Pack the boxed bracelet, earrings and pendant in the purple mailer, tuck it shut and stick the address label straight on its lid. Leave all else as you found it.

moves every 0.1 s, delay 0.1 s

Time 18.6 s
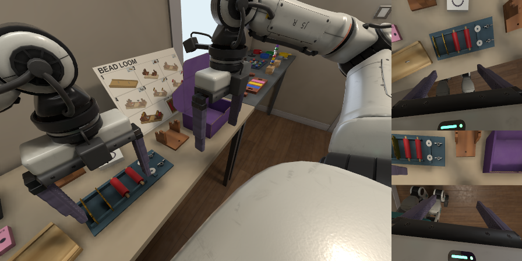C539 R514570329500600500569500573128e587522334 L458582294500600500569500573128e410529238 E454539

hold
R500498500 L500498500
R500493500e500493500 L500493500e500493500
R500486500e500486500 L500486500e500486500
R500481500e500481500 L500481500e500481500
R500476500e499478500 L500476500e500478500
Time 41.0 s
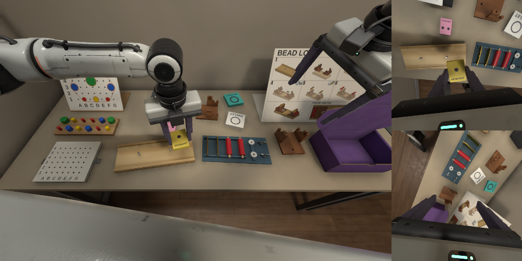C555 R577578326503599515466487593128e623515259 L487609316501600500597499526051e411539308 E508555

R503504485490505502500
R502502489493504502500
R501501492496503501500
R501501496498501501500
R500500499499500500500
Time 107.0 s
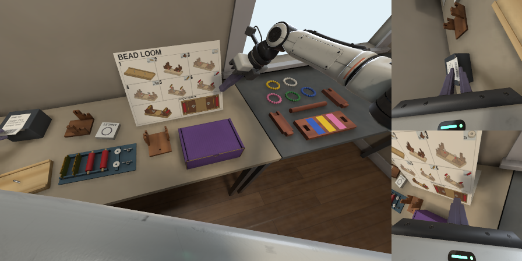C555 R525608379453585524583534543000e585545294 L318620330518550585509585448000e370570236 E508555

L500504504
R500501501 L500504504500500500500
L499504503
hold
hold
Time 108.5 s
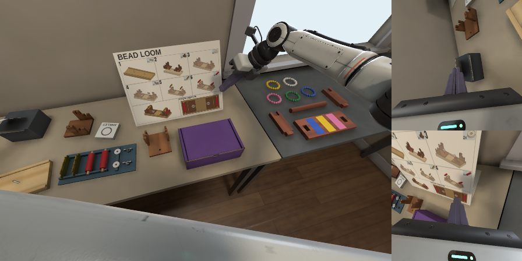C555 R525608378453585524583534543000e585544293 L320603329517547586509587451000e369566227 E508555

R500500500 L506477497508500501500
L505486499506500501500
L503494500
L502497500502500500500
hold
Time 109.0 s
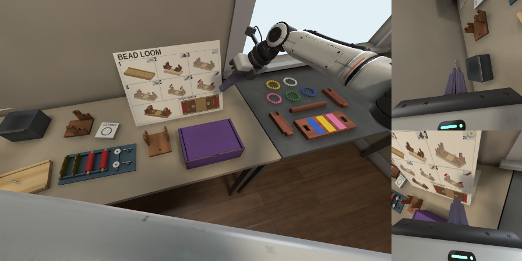C555 R525608378453585524583534543000e585544293 L322595328516539590508591459000e371569222 E508555

hold
hold
hold
B496500499
B484500496
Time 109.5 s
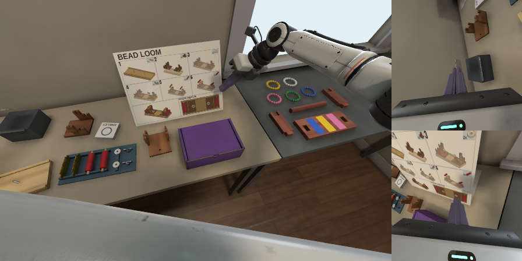C555 R525608378453585523583534543000e585544293 L322595328516539591508591459000e371569221 E508555

B468500492
B455500489
L499499497 B447501487
B446501487
B451501488
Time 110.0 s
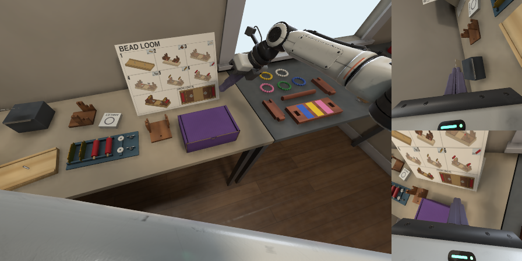C555 R525608378453585523583534543000e585544297 L322595328516539591508591460000e371569224 E508555

B462500490
B478500494
hold
hold
hold
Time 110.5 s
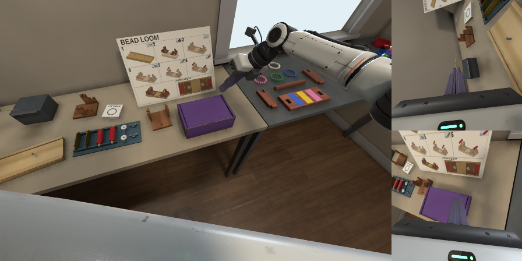C555 R526608378453585524583534543000e585544293 L322595328516539591508591460000e371569222 E508555

hold
hold
hold
hold
L508500501501500500500
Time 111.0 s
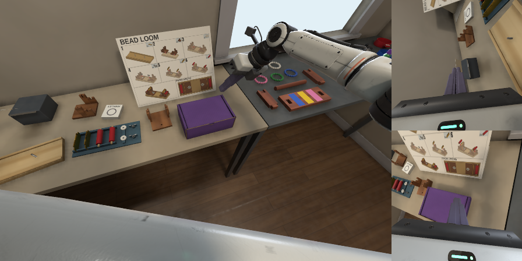C555 R525608378453585524583534543000e585544293 L322595328516539591508591460000e371569222 E508555

L518500503502499500500
L532502505502498501500
L544502507503498501500
L551502507504498501500
L552502507504499501500
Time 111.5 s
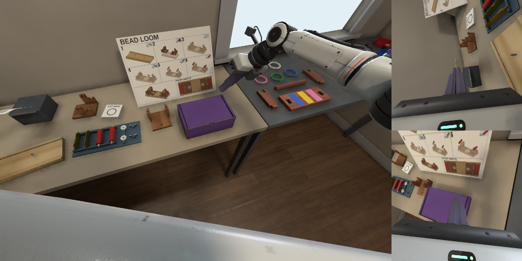C555 R525608378453585523583534543000e585544293 L337596331513535593508593463000e376575213 E508555

L553502506503499501500
L554502507503499500500e508495478
L554502507503499500500e498479479
L551503506e491471485
L543503505502500500500e490474492
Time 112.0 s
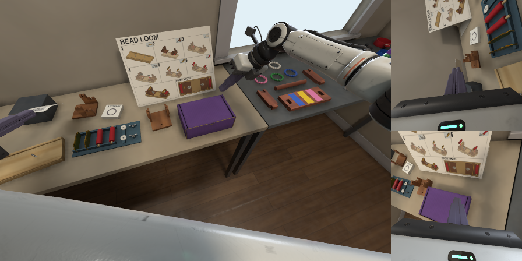C555 R525608378453585524583534543000e585544293 L366598335510531595507595469000e382574200 E508555

L535502505502500500500e487474500
L531501504501499501500e479460509
L532499504502500501500e471441524
L537499505e472442535
L535504505501499500500
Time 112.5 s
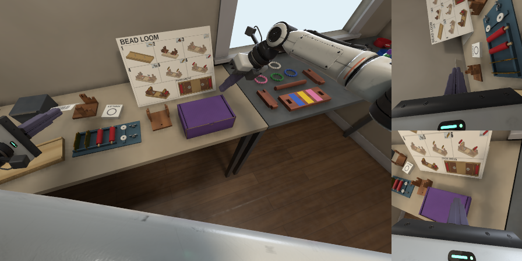C555 R525608378453585524583534543000e585544293 L386598337509528596507596472000e372552203 E508555

L539503506e485475543
L546503506502499500500e487482554
L551503506502499500500e490490563
L552504506502498501500e495501567
L552504506
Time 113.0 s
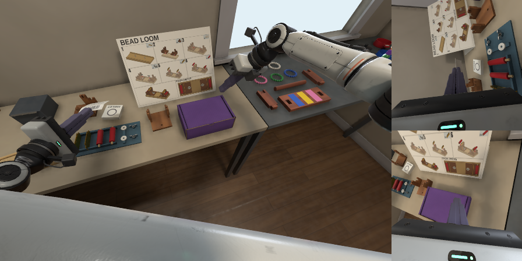C555 R525609378453585524583534543000e585545293 L413601341507525597507596475000e363539237 E508555

L553503506501499500500
L553502506502499500500e517523566
L553503506502499501500
L553504507502499500500
L553502507502499500500
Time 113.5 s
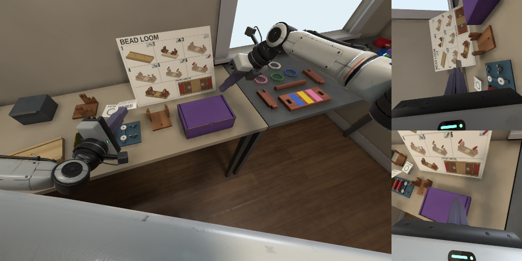C555 R525608378453585524583534543000e585545293 L442603344505522597507597477000e373551272 E508555

L553503506
L553503506501499501500e548526546
L553503507e552524540
L554503507502500500500e553523532
L553504506502500500500e553521525
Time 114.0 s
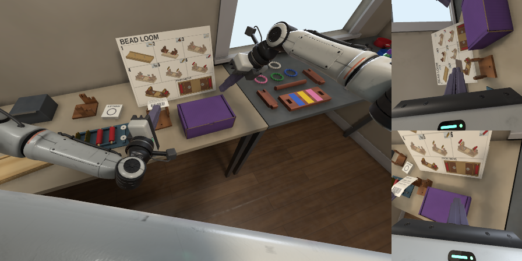C555 R525608378453585524583534543000e585544293 L470604348503520598506598480000e399565295 E508555

L553503506
L554503506501499500500
L553504505
L552504505501500500500
L551504506e549509503
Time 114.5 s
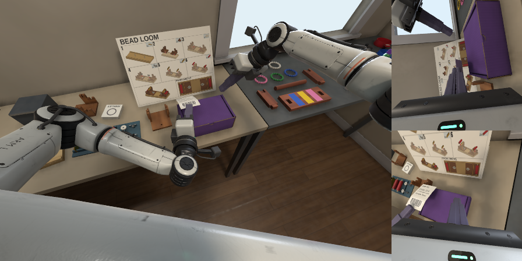C555 R525608378453585524583534543000e585544293 L496606351501518598506598482000e422574302 E508555

L543502505501500500500e541504502
L529501503e526506498
L515501501e510509495
L506501500e501508495
Le498505496
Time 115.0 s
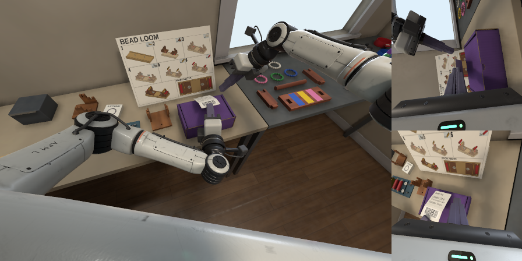C555 R525608378453585524583534543000e585544293 L513607353501517599506598483000e441579301 E508555

hold
hold
R499501500 L500501500
R493502499 L500505500500501500500
R486504497 L500510499
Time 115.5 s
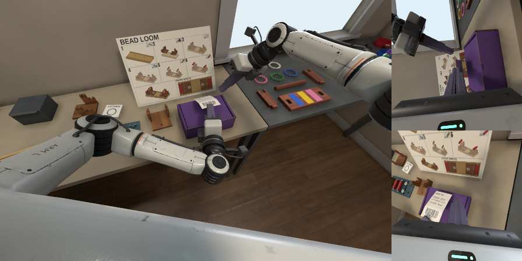C555 R524609378453585524583534543000e585545293 L513608353501517599506598483000e440580301 E508555

R473509495 L499515498500501500500
R463512494 L500519498
R462515494501499500500 L500520498500501500500
R468518495 L501517497
R482520497 L501514496
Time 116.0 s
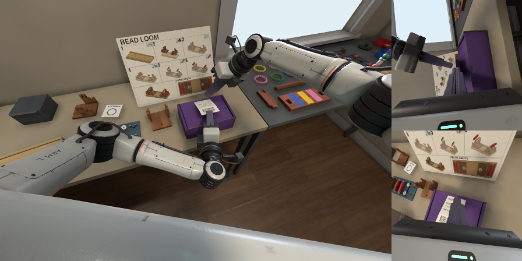C555 R508616375453585524583534544000e577549295 L513618352503516599505598484000e440584298 E508555

R494520499 L501511497
R500517500 L501506499
R500511500
R500505500
L500501500500500500510
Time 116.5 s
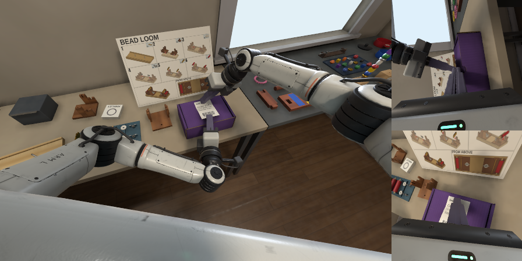C555 R506622375452585524583534544000e575552295 L513621352503516599505598483000e441586297 E508555

L500501500500500500509
hold
R500504500
hold
L500500500
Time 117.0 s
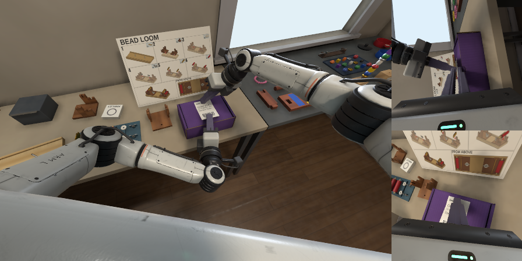C555 R506622375452585524583534544000e575553295 L513621352503516599505598484008e441586297 E508555

hold
hold
R500506500499500500500 L501499494
R500507500e497499501 L500497487
L497494484e499499501
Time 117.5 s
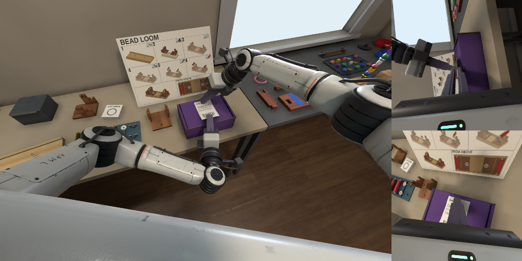C555 R506622375452584524583535544000e575552295 L514620349503516599505598483008e441586297 E508555

R500506500 L490490486
R500500499 L478482488
R501494497 L465477490
R504492487 L457476493500499500500
R508494477 L454478494e458483504
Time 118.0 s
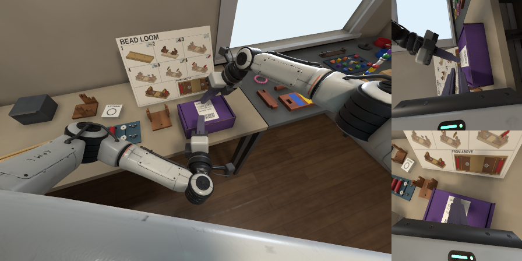C555 R507620372452585523583534544000e579550294 L500610342503517598505598483008e428582298 E508555

R508501478 L453482495
R505507486 L455486498
R501511493499500500500 L465490499
R501511498 L477494499500500500540
R500508499 L490497500500500500540
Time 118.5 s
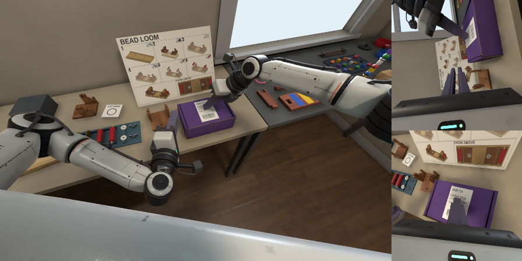C555 R509622366452585524583534544000e586550292 L481603340503517598505598483008e410575297 E508555

L497500501500499500540
L500501501500499500540
L500501501500500500540
L500501501500500500525
hold
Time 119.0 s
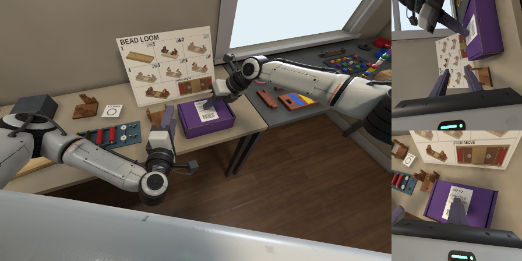C555 R509623366452584524583535544000e586550292 L479603340503517599505598483048e408574296 E508555

hold
R500506499
R500501499
R501495497
R504493487
R507494477
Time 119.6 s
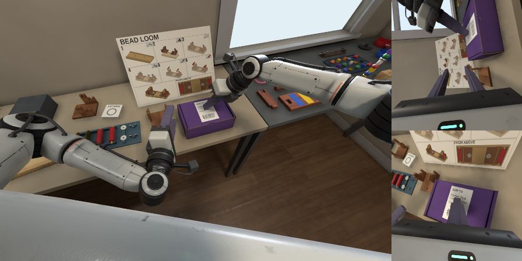C555 R509621365453585523583534544000e589549291 L479603340503517598505598483050e408574296 E508555

R507501478e520492492
R504506486e511497495
R502510494
R501511498
R501508499
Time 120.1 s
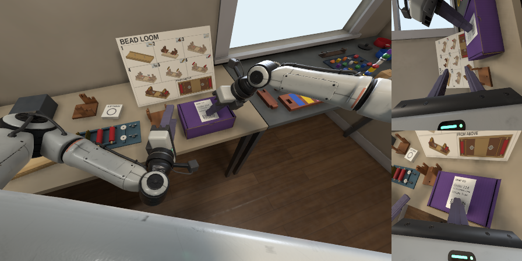C555 R512623357452585524583535544000e595548289 L479603340503517599505598483050e408574296 E508555

R501507499
R501501499
R502492499499500499540
R506478500500500499540
R511465501500500500540
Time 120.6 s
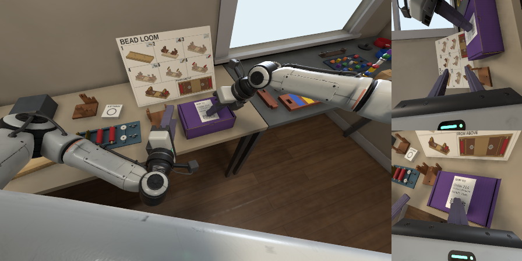C555 R512622357453585523583534544000e595547288 L479603340503517598505598483050e408574296 E508555

R524465502500500500540
R535471503500500500540e520485489
R539474503500500500522e520487488
R537477503e518491487 Le501498501
R528482502e513495490
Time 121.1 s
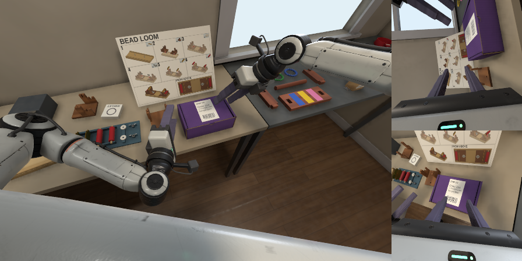C555 R526604358453585524583534543060e605539283 L479602340503517598505598483050e407574296 E508555

R518489501e507496495
R509496501499500500500
L500500500
hold
R499501499
